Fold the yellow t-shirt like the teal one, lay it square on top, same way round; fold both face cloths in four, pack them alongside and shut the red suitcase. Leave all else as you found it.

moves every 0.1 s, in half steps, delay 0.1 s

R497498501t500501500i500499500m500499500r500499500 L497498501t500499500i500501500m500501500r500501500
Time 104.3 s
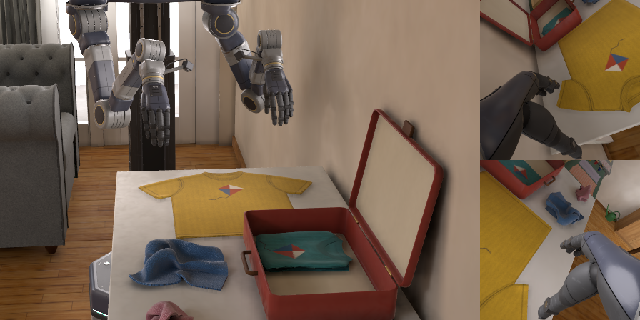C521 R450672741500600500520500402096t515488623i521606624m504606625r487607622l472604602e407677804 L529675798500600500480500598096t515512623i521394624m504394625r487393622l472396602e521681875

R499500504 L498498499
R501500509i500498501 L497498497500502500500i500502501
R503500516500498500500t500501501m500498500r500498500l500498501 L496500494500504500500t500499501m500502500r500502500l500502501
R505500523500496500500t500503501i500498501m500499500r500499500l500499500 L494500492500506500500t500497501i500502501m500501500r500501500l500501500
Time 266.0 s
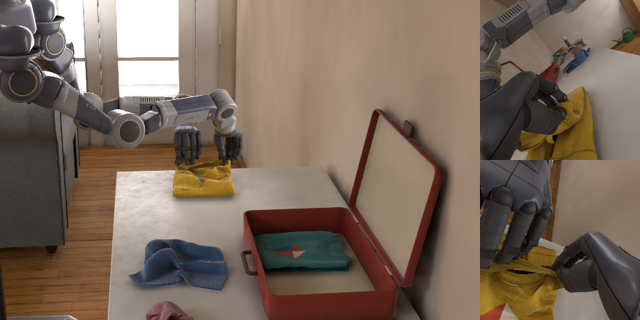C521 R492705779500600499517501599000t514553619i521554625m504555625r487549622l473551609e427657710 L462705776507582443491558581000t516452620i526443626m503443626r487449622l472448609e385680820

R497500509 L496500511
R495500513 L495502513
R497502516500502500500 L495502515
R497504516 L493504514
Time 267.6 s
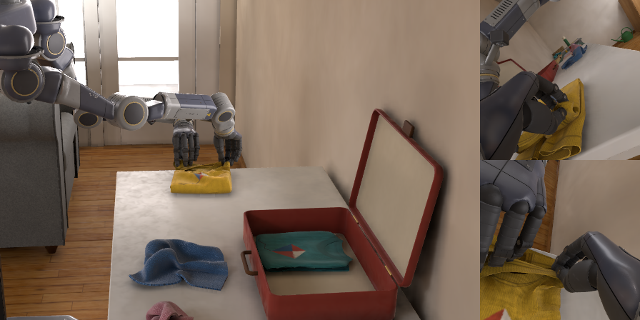C521 R492710790500600500519500598000t514553619i521554625m504555625r487549622l473551609e428648718 L460710786507582443491558581000t516452620i526443626m503443626r487449622l472448609e384679821

hold
R497498497
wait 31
Rt504514492i499484493m501491496r500501500l500501500 Lt503481490i493519492m501509495r501500500l500499500
Rt502499500i499493497m501497498r500505500l500505500 Lt500496499i494511496m501504498r500496500l500496500
Rt501486505i499501500m500501500r500508500l500506500 Lt500509503i497502499m501500499r500494500l500495500
Rt500483506i499504501m500502500r500507500l500506500 Lt502513504i500501499m501501499r500494499l500494500
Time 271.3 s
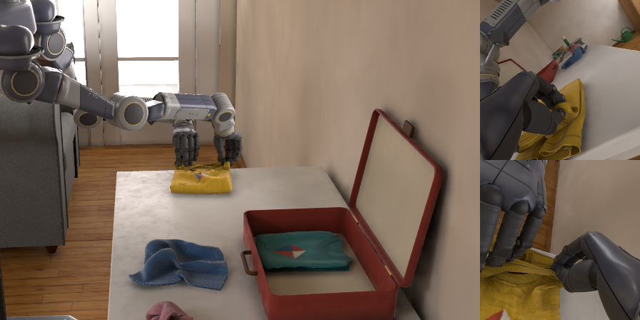C521 R492710790500600500519500598000t515553619i523554625m504556626r487551622l473553609e428648718 L460710786507582443491558581000t513452620i521441626m503442626r487448622l472447609e384679821

Rt500481506i499502500m500502499l500505500 Lt502513504i499502499
Rt501485504i499502500m500502499r500503500l500504500 Lt502511503i499498500m500498500r500496500l500495500
Rt500494501i499503500m500503500r500503500l500504500 Lt500505501i500497500m500497500l500496500
Rt500499500i500503500r500503500 Lt500501500r500497500
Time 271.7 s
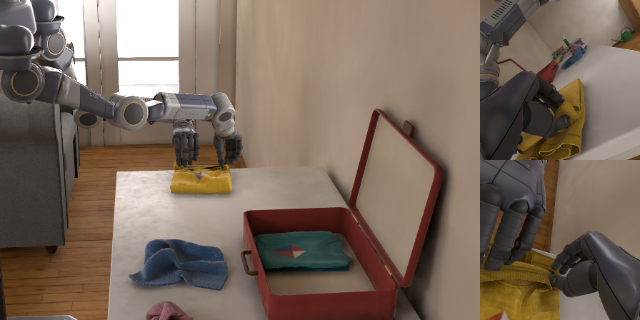C521 R492710790500600500519500598010t515533625i521557625m504558625r487558622l473560609e429648718 L460710786507582443491558581010t516467625i521442625m504442625r487441621l472439609e384679821

hold
Rt500500499i500502500m500501500l500501500 Lt500500499i500498500m500498500r500498500l500498500
R498496495t500498500i500503500m500503500r500503500l500503500 L498498499t500502499i500497500m500497500r500497500l500497500
hold
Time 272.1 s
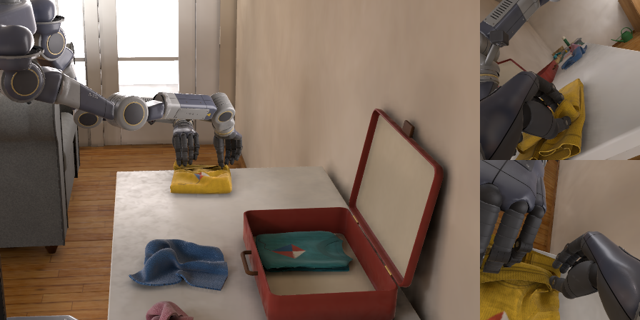C521 R492710790500600500519500598013t515533624i521561626m504561625r487561622l472563609e429648717 L460710786507582443491558581014t515468624i521439625m504439625r487438621l472436609e384679821

R496498494t500498500
Rt500498500i500501500m500501500r500501500l500502500 Lt500503500i500497500m500497500r500497500l500497500
Rt500496500i500503500m500503500r500503500l500503500 L498496499
R498496495t500498500i500502500m500502500r500502500l500502500 Lt500503500i500497500m500497500r500497500l500497500
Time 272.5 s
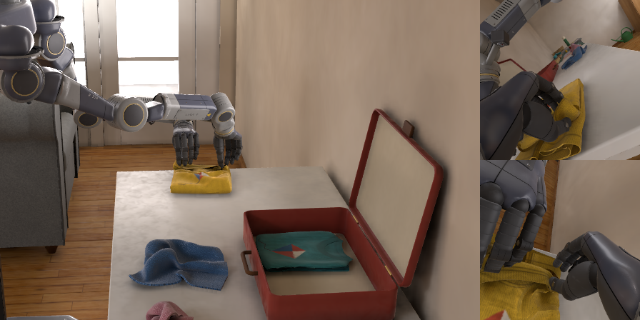C521 R492710789500600500519500598018t515530625i521563625m504563625r487564622l472566609e428649717 L460709786507582443491558581020t515471624i521435625m504435625r487435621l472433609e384679821

R498492493t500495500i500505500m500504500r500504500l500504500 L497496501t500504500i500496500m500496500r500496500l500496500
R496490492504500499500t500498500i500502500m500501500r500501500l500501500 L496494505504500499500i500497500m500497500r500497500
R495486490507500498500t500495500i500505500m500505500r500505500l500505500 L495492513506500500500t500505500i500495500m500495500r500495500l500495500
R496480486507500498500t500498500i500501500m500502500r500502500l500502500 L493490519508500501500i500497500m500497500r500497500l500497500
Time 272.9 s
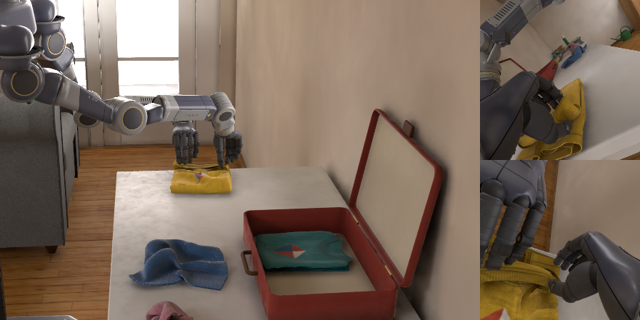C521 R491708788500600503518497598025t515527625i521567625m504567625r487567622l472569609e427653715 L460709788507583445491556583028t515475624i521431625m504431625r487431621l472429609e384679822

R497476484507500498500t500495500i500505500m500505500r500505500l500505500 L493488519508500501500t500505500i500495500m500495500r500495500l500495500
R495474483509500499500t500498500i500501500m500501500r500501500l500501500 L494486517508500501500i500497500m500497500r500497500l500497500
R498474482509500499500t500495500i500504500m500504500r500504500l500504500 L495484509510498501500t500505500i500495500m500496500r500496500l500496500
R498476480509502499500t500498500i500501500m500501500r500501500l500501500 L497484503512494502500t500503500i500498500e492496512
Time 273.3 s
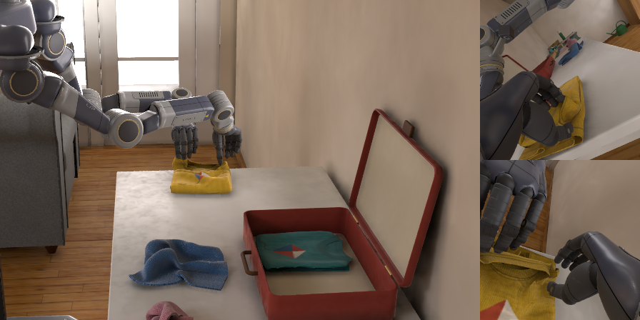C521 R492703785502600509519491598033t515523624i521571626m504571625r487571622l472573609e426659711 L459706792506587451490550586038t515480624i521426625m504426625r487426621l472424609e383678824

R497478478509502499500t500496500i500504500m500504500r500504500l500504500 L496482499512492502500t500504500i500496500m500496500r500496500l500496500
R497480473509502499500t500499500i500502500m500502500r500502500l500502500 L496480499514492503500i500498500
R497478471509504499500t500496500i500504500m500504500r500504500l500504500 L497478497514492503500t500504500i500496500m500497500r500497500l500496500
R498478470509504499500t500498500i500501500m500502500r500501500l500502500 L497476497514490503500m500498500r500498500
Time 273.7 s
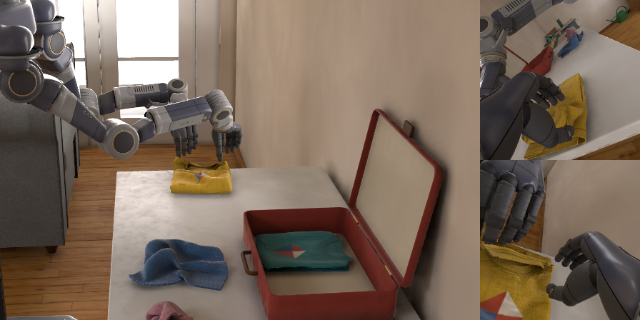C521 R491698780503599516521484597040t515520624i521574626m504574626r487575622l472577609e423665706 L459702793507591460484541590046t515484624i521423625m504422625r487422621l472420609e380678826

R499478466509502499500t500496500i500503500m500503500r500503500l500504500 L494476498513490505500t500503500i500497500m500497500r500497500l501497500
R499478466509502499500t500498500i500501500l500501500 L495474496514492503500i500498500
R499480466507502498500t500497500i500503500m500503500r500503500l500503500 L495474496512492502500t500503500i500497500m500497500r500497500l500498500
R499484468507502498500m500501500l500501500 L495476496510492501500
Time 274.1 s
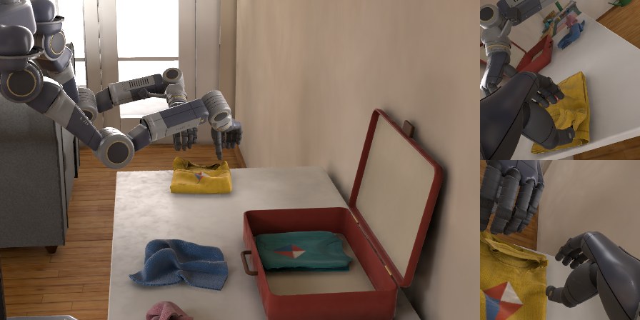C521 R492694774504598521522478595045t515517624i521577626m504577626r487577622l472580609e421668703 L458698793508595469477532592051t515486624i521420625m504420625r487419621l473417609e379678826

R498488474507502498500t500498500i500503500m500502500r500502500l500502500 L497480497508494501500r500498500l500498500
R500488481 L497486497506496502500l500499500
R498494489i500501500 L496492499
L498496499
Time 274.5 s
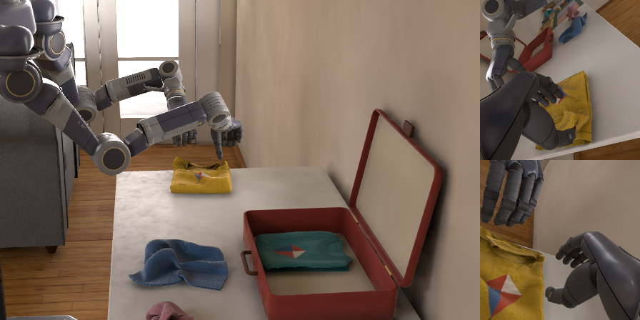C521 R492691770506597525523475594050t514515624i521579626m504579626r487579622l472581609e420671700 L458694793507596475473526593055t515488624i521418625m504418625r487417621l472415609e379677827

hold
hold
R494498494500502500500t501501500i500499500m500499500r500499500l501499500 L500498494504500499500
R488498487497506501500t501502500i500497500m500497500r500497500l501497500 L501498490508502501500
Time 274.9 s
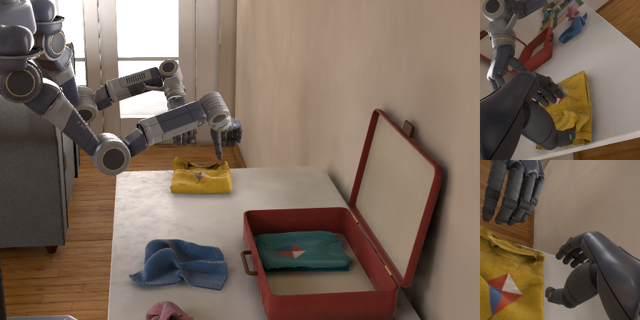C521 R491692770506597525523475594050t514515624i521579626m504579626r487580622l472581609e420671700 L458694793507596475473526593055t515488624i521418625m504418625r487417621l472415609e379677827

R482500479495508502500t501506500m500498500 L505498487512504502500
R478502473492510504500t500503500i500497500m500496500r500497500l500498500 L505500485514506503500
R474504470490514505500t500506499i500496499m500498499r500497500l500497500 L506500483518508504500
R471506469490516505500t501515497i500491499m500494499r500495500l500495500 L507500481520508505500
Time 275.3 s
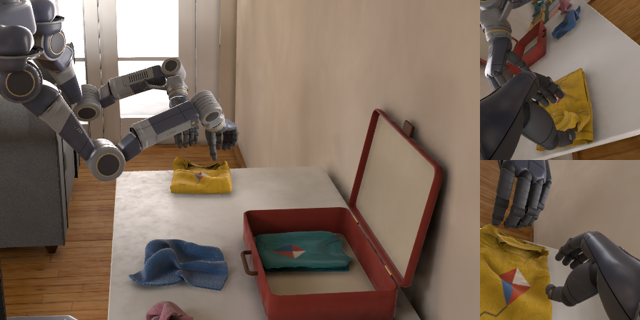C521 R487692764505598518532481593041t515519624i521575625m504575625r487576622l473578609e415676697 L459694790504599486477515596055t515488624i521418625m504418625r487417621l472415609e384674829

R473510469490516505500t500501500i500499500m500499500 L507502481522508503500
R476512471488516504500t500509499i500495500m500496500r500495500l500495500 L506504483522508503500e532476511
R479514476488516504500t499497501i500498500l500498500 L505504485522508503500e532474511
R481516481488514504500t500502500i500498500m500499500r500496500l500496500 L505506487522508503500
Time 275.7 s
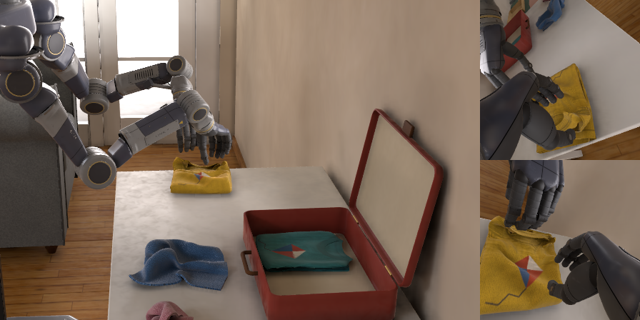C521 R482695758503599510544490589028t515528623i521569625m504571625r487570622l473572609e410680695 L461695787501600502483498598055t515488624i521418625m504418625r487417621l472415609e390670831

R484518486490514505500t501512497i500492498m500496499r500496500l500496500 L502506488520508505500
R487518489490516505500t500502501i500496501m500496501r500496500l500495500 L501506490520506505500
R490522492490514505500m500496500 L501510492518506504500
R493524495492508504500i500500501m500496501 L498514493512506502500
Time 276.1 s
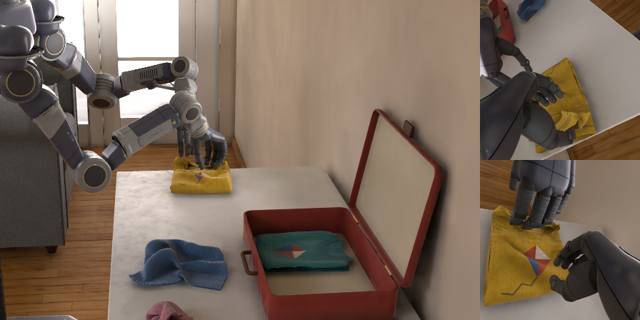C521 R479700755500600501554499584020t515531624i521565626m504567625r487566622l473568609e407682695 L462697786498598517488483598055t515488624i521418625m504418625r487417621l472415609e396666831

R496532499497504501500t500505499i500497499m500498499 L497526497506502500500
R496540499t499500500i500499500m500498500 L496538499
R496544499t500499500 L496542499
R496540499 L496540499
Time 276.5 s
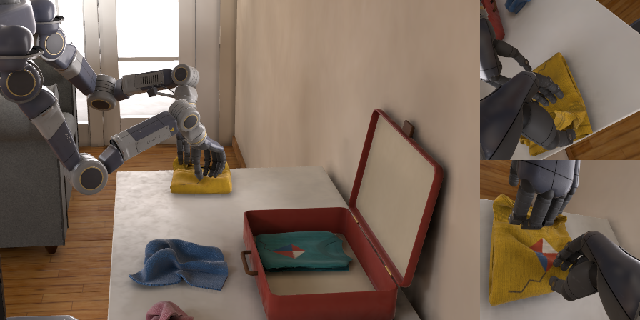C521 R478708755499600500555500583019t515531624i521564626m504565625r487565622l473567609e405683694 L461705786498598520489480597055t515488624i521418625m504418625r487417621l472415609e395668829

R498530499 L498532499
R499520497 L496522499
R499510497 L498510499
L499502497
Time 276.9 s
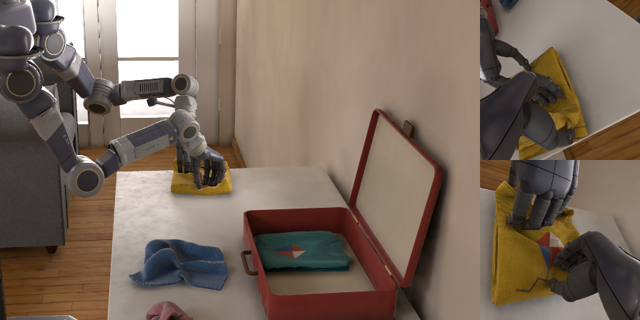C521 R478713755500600500555500583020t515529624i521564626m504565625r487565622l473567609e403684693 L461710786498598520489480597055t515488624i521418625m504418625r487417621l472415609e393670828

hold
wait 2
R498500499 L496500505
L496500511
R498502499m501499500 L494500517
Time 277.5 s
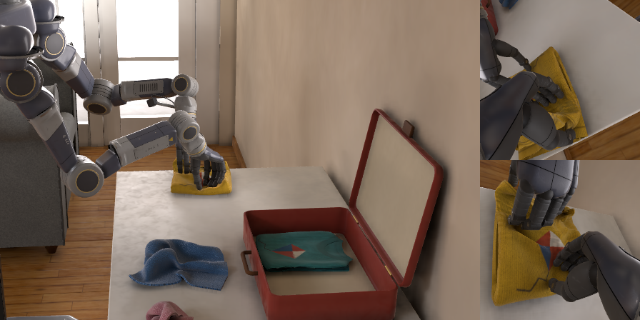C521 R478713755500600500555500583020t515529624i521564626m504565625r487565622l473567609e403684693 L461711786498598520489480597055t515488624i521418625m504418625r487417621l472415609e393670828

L492500523
R499502497 L493502527
R499502497 L493502533e489494513
L492500535e488492515
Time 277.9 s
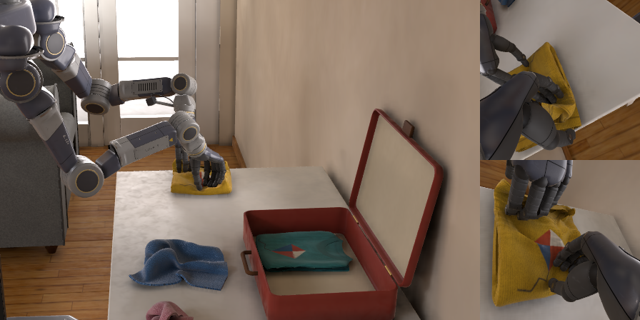C521 R478714755500600500555500583020t515529624i521564626m505564625r487565622l473567609e403684693 L460711792498598520489480597055t515488624i521418625m504418625r487417621l472415609e390670830

Ri500500499 L491500537
Rm499501500 L489502538
L490500541
Ri500501500 L491500539
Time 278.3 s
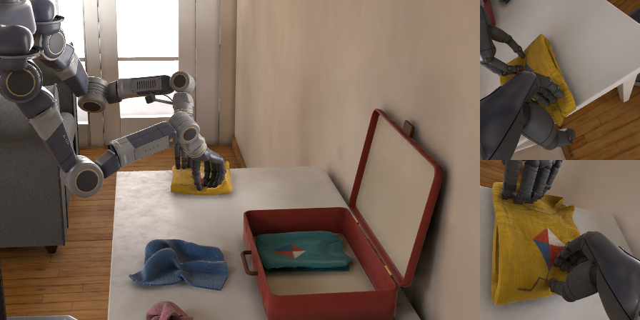C521 R478714755500600500555500583020t515529624i521564625m504564625r487565622l473567609e403684693 L458712801498598520489480597055t515488624i521418625m504418625r487417621l472415609e386670833

L494500534
L496498524
Rm500500501 L499492515
Ri500500501 L504480508
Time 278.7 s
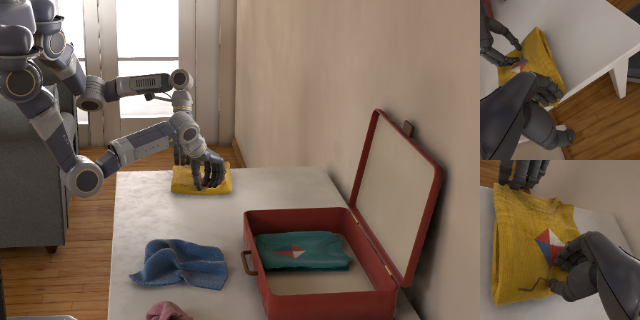C521 R478714755500600500555500583020t515529624i521564625m504564625r487565622l473567609e403684693 L457712808498598520489480597055t515488624i521418625m504418625r487417621l472415609e385669834

L509468505
L511460504
L514458503
L515468501
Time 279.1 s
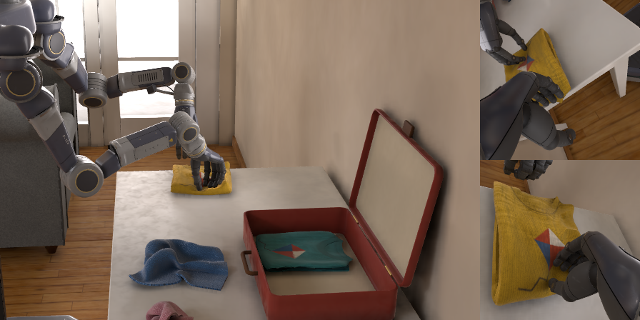C521 R478714755500600500555500583020t515529624i521564626m504564626r487565622l473567609e403684693 L459705810498598520489480597055t515488624i521418625m504418625r487417621l472415609e389665836

L515480499
L519490494
Rm500500499 L523494489
L526496479
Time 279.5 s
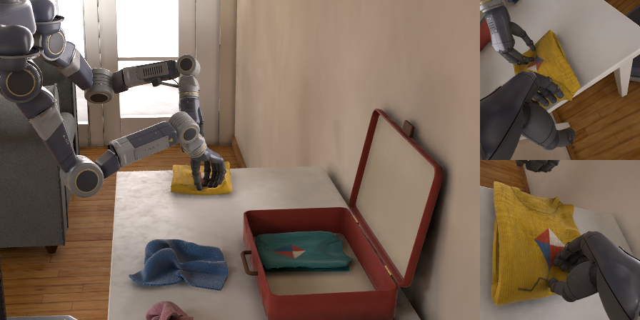C521 R478714755500600500555500583020t515529624i521564626m504564626r487565622l473567609e403684693 L464701809498598520489480597055t515488624i521418625m504418625r487417621l472415609e394663836

L528496474e532484494
L530496470
Ri500501499 L531496466
L531498464
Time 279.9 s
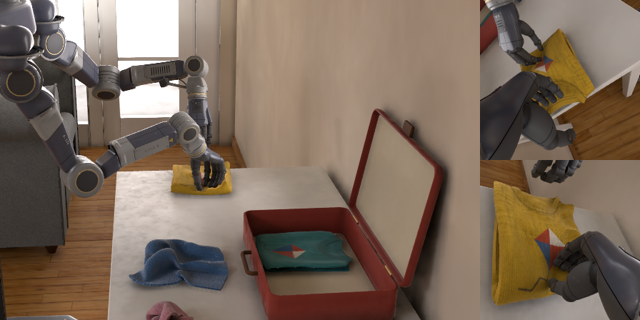C521 R478714755500600500555500583020t515529624i521564626m504564625r487565622l473567609e403684693 L470700804497598520489480597055t515488624i521418625m504418625r487417621l472415609e401660833

Rm501501501 L532498462
L532496462
Rt500501500i500502501r500497500l500497500 L530496464
Rt500505499i500499500m500499500r500495500l500495500 L526498469
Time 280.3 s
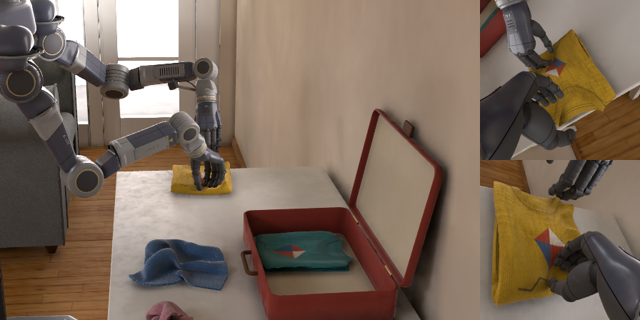C521 R478714755500600500555500583020t515529624i521565625m505565625r487565622l473567609e403684693 L478700796497598520489480597055t515488624i521418625m504418625r487417621l472415609e408657829

Rt501509498i500497499m499498499 L523498472
L519498477
Rt500503499i500499500 L515498482
Rt500499500r500499500 L510504489
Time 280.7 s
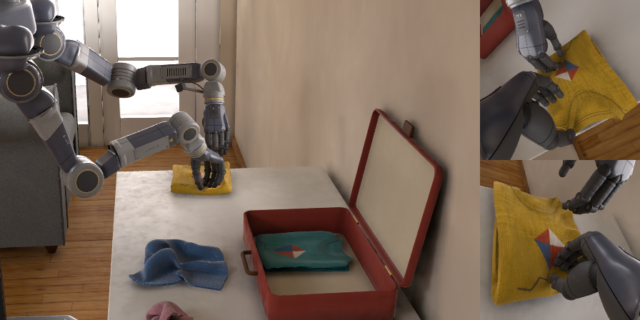C521 R478714755500600500555500583011t516537623i521563624m504563625r487561622l473562609e403684693 L483700790497598520489480597055t515488624i521418625m504418625r487417621l472415609e413655825

Rt499497501i500501501 L506512494
Rt499496501l500499500 L501528496
Ri500501500r500499500 L501540496
Rm500500501 L501540496
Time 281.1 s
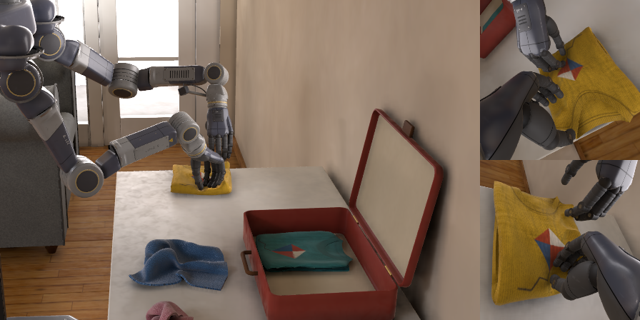C521 R478714755500600500555500583014t515534623i521563625m504563624r487560622l473562609e403684693 L484705789497598520489480597055t515488624i521418625m504418625r487417621l472415609e413657823

L500532500e502502494
Rt500499501 L499518510
L499506521
L497502533
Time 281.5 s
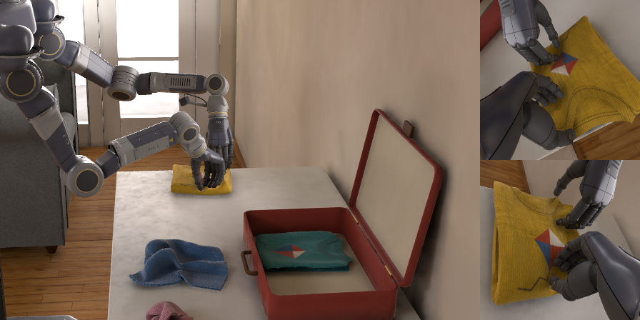C521 R478714755500600500555500583016t515533624i521564625m504563625r487560622l472561609e403684693 L485711791498598520489480597055t515488624i521418625m504418625r487417621l472415609e413657823

Rr500499500l500499500 L494502540
L494500540
Rm500499500 L494500540
Ri500500501 L494500540
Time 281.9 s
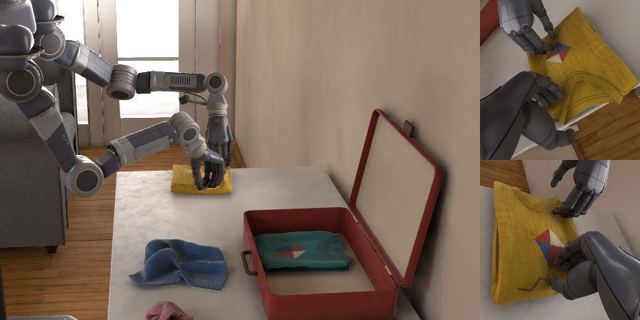C521 R478714755500600500555500583016t515532624i521564625m504563625r487559622l472560609e403684693 L485711798498598520489480597055t515488624i521418625m504418625r487417621l472415609e411657825

L494500540
Rr500499500 L495498539
Rt500501500m500499500r500498500l500499500 L495498532
L496498524
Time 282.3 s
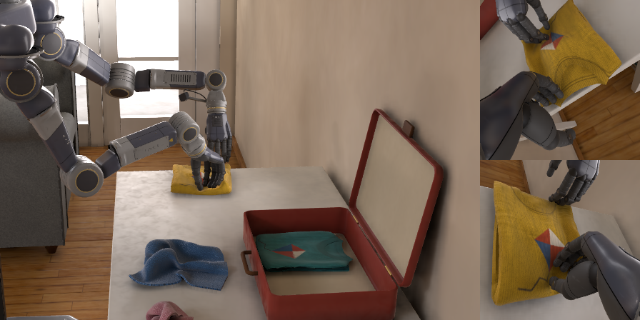C521 R478714755500600500555500583015t515532624i521563625m504562625r487559622l472560609e403684693 L484712808498598520489480597055t515488624i521418625m504418625r487417621l472415609e410656828

L496496518
Ri500499500l500499500 L494488511
Rm500499500 L492478506
L489468502e497490514
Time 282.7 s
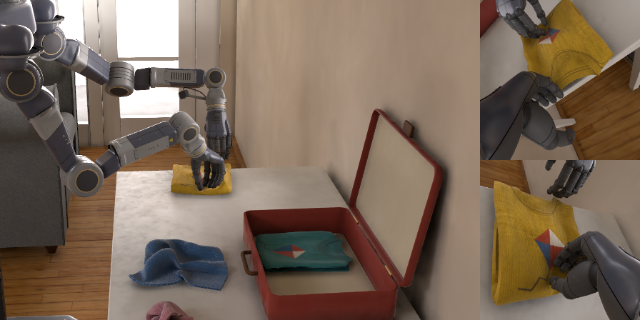C521 R478714755500600500555500583014t515533624i521563625m504562625r487557622l472559609e403684693 L483710812498598520489480597055t515488624i521418625m504418625r487417621l472415609e409656829

Rt500501500r500499499 L489462500e497488516
L488462498
L488462498
Ri500499500m500499500r500499500l500499500 L490470499
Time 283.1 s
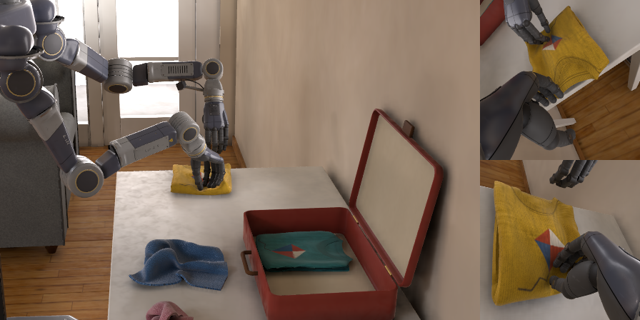C521 R478714755500600500555500583013t515534624i521562625m504561625r487557621l472559609e403684693 L481703813498598520489480597055t515488624i521418625m504418625r487417621l472415609e407654833

L492478497
Rt500501500 L495488496
hold
Rr500499500
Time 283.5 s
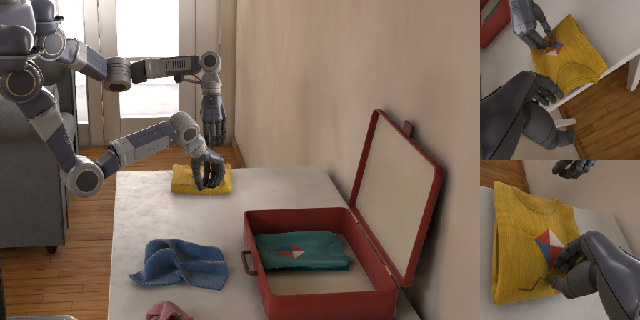C521 R478714755500600500555500583012t515534624i521562625m504560625r487556621l472558609e403684693 L480699813498598520489480597055t515488624i521418625m504418625r487417621l472415609e407653833

Rm500499500l500499500
Ri500499500
L498498499
Rt500501500
Rr500499500
hold
Rm500499500
Ri500499500l500499500
hold
Rt500501500
Rr500499500
hold
Rm500499500
Ri500499500
hold
Rt500501500r500499500l500499500
hold
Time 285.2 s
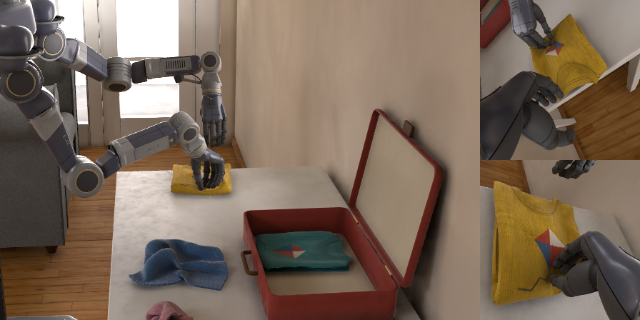C521 R478714755500600500555500583005t515537624i521558626m504557625r487553622l472555609e403684693 L480699813498598520489480597055t515488624i521418625m504418625r487417621l472415609e407653833

hold
Ri500499500m500499500
hold
Rr500499500
Rt500501500l500499500
hold
hold
Ri500499500m500499500r500499500
hold
hold
Rt500501500
Rl500499500
hold
Ri500499500m500499500r500499500
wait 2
Rt499501500
Rr500499500
Rl501499500
Ri500499500m500499500
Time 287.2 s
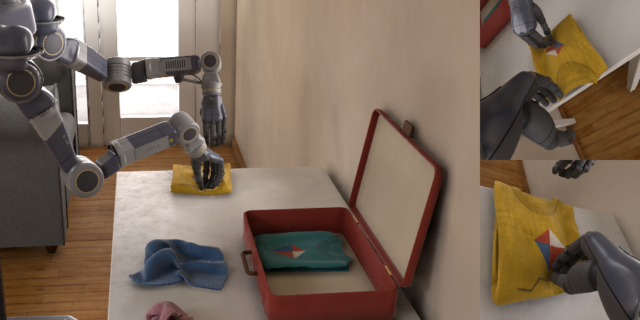C521 R478714755500600500555500583000t515540625i521556626m504554625r487551622l473552609e403684693 L480699813498598520489480597055t515488624i521418625m504418625r487417621l472415609e407653833

hold
Rt500501500r500499500
Rl500499500
Rm500499500
hold
Ri500499500r500499500
Rt500501500
hold
Rl500499500
Rm500499500
Rr501499500
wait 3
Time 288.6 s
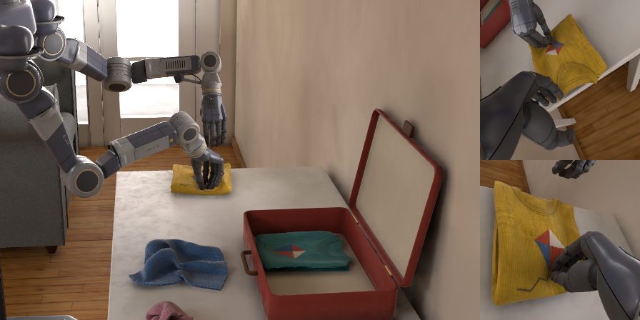C521 R478714755500600500555500583000t515542625i521555626m504553625r488548622l473550609e403684693 L480699813498598520489480597055t515488624i521418625m504418625r487417621l472415609e407653833

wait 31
R498494499500498500500 L494496498498498499500
R498486499500494500500r499501500l500501500 L491492497494494498500
R499478497500490500500t500493500i500505500m500507501r499508500l499505500 L488486498488490498500
R499470497500486500500t500495500i500502500m500504500r500508500l500508500 L484482499484486497500
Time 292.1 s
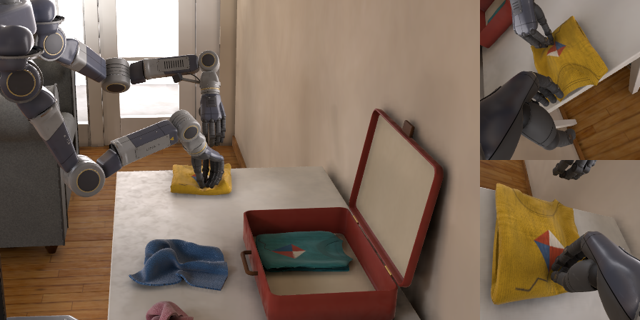C521 R478712755500600500552500586000t515541625i521556626m504554625r487550622l472551609e404684694 L478697812498599515485485598055t515488624i521418625m504418625r487417621l472415609e404655834

R498468499500484500500t500488500i500510500m500512500r500518501l499516500 L479482499480484495500
R496472499500482500500t500497500i500502500m500502500r500506500l501507500 L477482498479482495500
R498480499500484500500t500490500i500509500m500509500r500510499l500509500 L478484497484482497500
R498488499500486500500t500497500i500502500m500502500r500501499l501503500 L479486495492482499500m500499500
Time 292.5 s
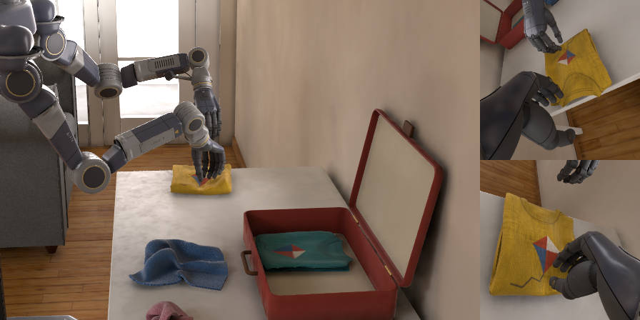C521 R478706755500600500542500591014t515533625i521562626m504561625r487563622l472563609e407682694 L475694812500600502473498596055t515488624i521418625m504418625r487417621l472415609e398659836

R500492500500488500500t500489500i500510500m500511500r500510499l500510500 L479486493496484499500
R497496501500490500500t500498500i500502500m500502500r500502500l500503500 L479486493500484500500e473510505
R496496505500490500500t500491500i500509500m500509500r500509500l500510500 L479488493500484500500
R497494509500490500500t500498500i500502500m500501500r500502500l500503500 L479488493500484500500t500501500i500499500r500499500l500499500
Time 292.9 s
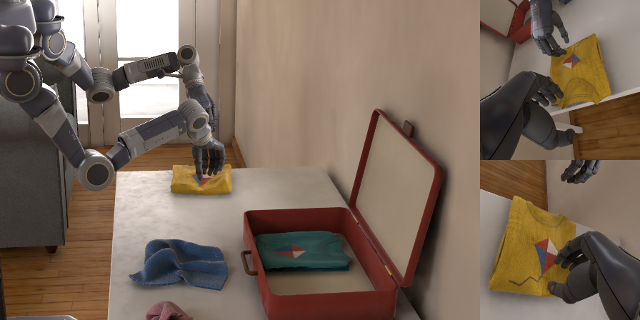C521 R478705756500600499534501594029t515525625i521569626m504569625r487569621l472570609e410680694 L471691811500600500461501592056t515488624i521418625m504417625r487417621l472415609e392663836

R498494512500490500500t500490500i500510500m500510500r500510500l500510500 L482488492500484500500
R497496509502492501500t500498500i500501500m500502500r500502500l500501500 L482486492500484500500
R496496511503490499500t500491500i500509500m500509500r500509500l500509500 L480486491500484500500
R495496513500490500500t500498500i500501500m500501500r500501500l500502500 L481488493500482500500
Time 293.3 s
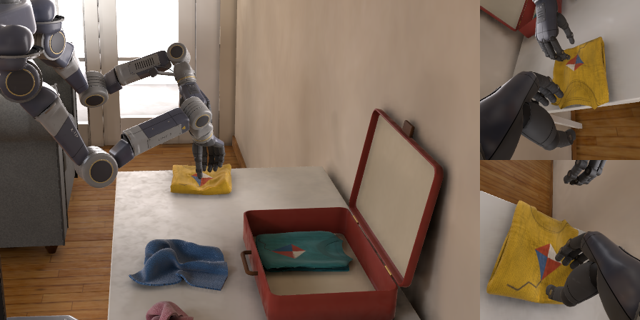C521 R478704759500600500525500597043t515518625i521576626m504576626r487577622l472579610e412678696 L466689810501600499448501586057t515489624i521417625m504417625r487416621l472414609e385667836

R497496514500490500500t500491500i500509500m500509500r500509500l501507500 L482490492500484500500
R497498514500490500500t500498500i500502500m500502500r500502500l500501499 L482490492500484500500
R497498514500490500500t500492500i500508500m500508500r500508500l500507499 L481490489499484502500
R495496515500490500500t500497500i500502500m500502500r500502500l500503500 L480490491501484503500t500501500m500499500
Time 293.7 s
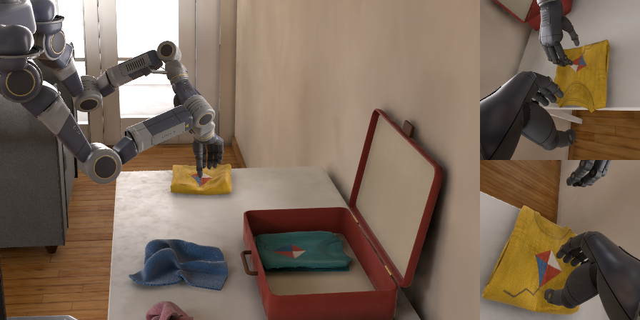C521 R478704762499600500519500598055t515512625i521582626m504582626r487583622l473583609e414677697 L463687808501600499439501579057t515489624i521417625m504417625r487416621l472414609e381670835

R495496515501490498500t500492500i500508500m500508500r500508500l500507499 L478492490502484501500
R495498513500492500500t500496500i500504500m500504500r500504500 L478492490500484500500
R496498511500492500500t500493500i500507500m500507500r500507500l500506498 L479492488500484500500
R498496512500490500500t501494500m500505500r500505500l500505498 L479492488500484500500i500499500r500499500l500499500
